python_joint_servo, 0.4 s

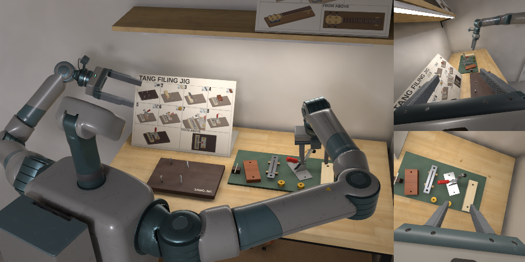R joints 94 48 -88 90 -97 80 18, 735 -324 139, 31 6 -95, 40 -91 8, 66. L joints 43 63 -12 104 118 -68 141, 609 325 304, 43 -84 -34, -90 -43 -8, 128. Torso joints 690. Base. Camera -518 -695 1114, 69 47 -55, 53 -85 -6
right.servo_j([1.648, 0.845, -1.528, 1.571, -1.693, 1.391, 0.311])
right.gripper.move(0.066)
left.servo_j([0.746, 1.106, -0.212, 1.822, 2.053, -1.180, 2.456])
left.gripper.move(0.128)
torso.move(0.690)
base.move(0.000, 0.000, 0.000)

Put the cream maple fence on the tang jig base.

right.servo_j([1.553, 0.777, -1.533, 1.279, -1.666, 1.227, 0.200])
left.servo_j([0.741, 1.100, -0.200, 1.823, 2.047, -1.187, 2.459])
